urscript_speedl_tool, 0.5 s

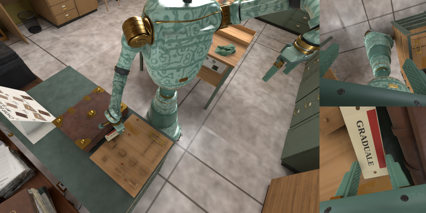R -191 962 426, 0 100 0, -66 0 75, 43. L 502 409 443, 0 100 -1, -91 0 -42, 110. Base. Camera 1008, 7 84 54, 100 -8 0

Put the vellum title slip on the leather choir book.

speedl(in_tool([0.022, 0.009, -0.125, -0.01, 0.00, -0.25]), a=5) # right
rq_move(178) # right
speedl(in_tool([0.000, 0.000, 0.000, 0.00, 0.00, 0.00]), a=5) # left
rq_move(0) # left
set_base([0.000, 0.000, 0.000])
